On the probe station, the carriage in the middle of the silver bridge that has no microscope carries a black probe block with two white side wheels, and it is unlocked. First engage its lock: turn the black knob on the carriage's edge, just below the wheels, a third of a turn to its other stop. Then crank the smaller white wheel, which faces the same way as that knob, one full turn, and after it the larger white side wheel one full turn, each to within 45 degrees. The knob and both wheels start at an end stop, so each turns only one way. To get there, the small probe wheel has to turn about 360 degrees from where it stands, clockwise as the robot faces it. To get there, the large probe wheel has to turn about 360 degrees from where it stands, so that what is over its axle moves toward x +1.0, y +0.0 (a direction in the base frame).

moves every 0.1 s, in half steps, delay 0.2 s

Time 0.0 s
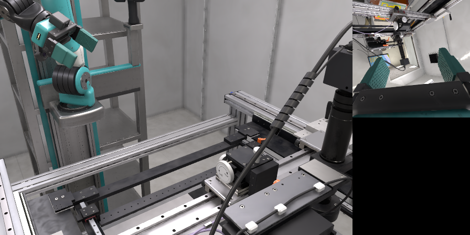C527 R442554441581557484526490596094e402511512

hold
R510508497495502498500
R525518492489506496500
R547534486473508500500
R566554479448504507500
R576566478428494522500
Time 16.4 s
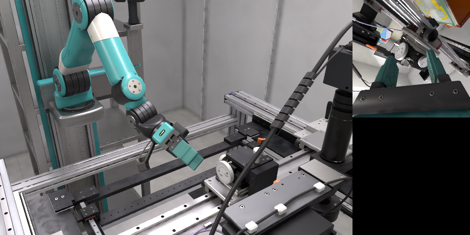C527 R509612407572533439516578561056e440534471

R502494468440458523500
R508492463439458512500
R522490454447456488500
R535486449459458466500
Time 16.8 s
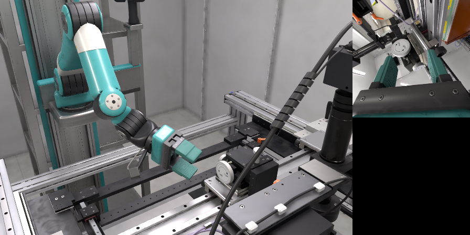C527 R509610401584524451484597521059e434543459

R547490455469464464500
R553492472476472469500
R547496486487484482500
R532500493494494492500
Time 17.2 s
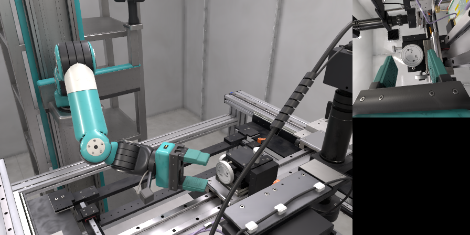C527 R518608391596495474503599490059e435568443

R521498498
R514502497499500498489
R508500498
hold
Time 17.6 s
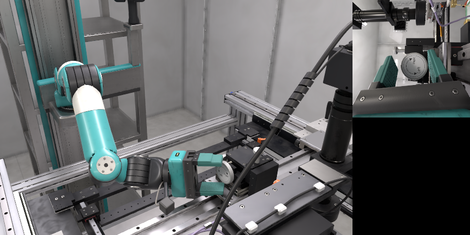C527 R524607390597488480509598485059e438574442

hold
hold
R502498499500500500495
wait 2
R502498499510502506500
R502500499522504514500
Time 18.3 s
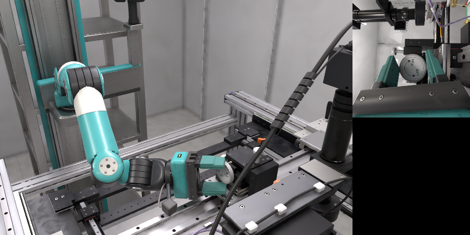C527 R524608390597488480509598485052e438575442

R502502499536508523500
R500504500549508532500
R500506500559510540500
R499506503564510545500
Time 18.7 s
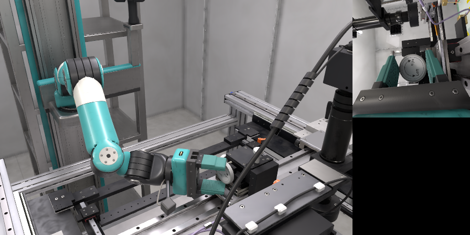C527 R524609390597505476496600506052e438563446

R499504503563510547500
R497504504560510546500
R497502504554510543500
R499500503544506536500
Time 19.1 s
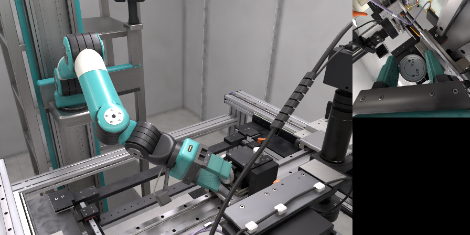C527 R524610390586548482467579551052e439555452

R499500503533504526500
R501498502519502515500
R501498502510500506500
R503498501504500503517
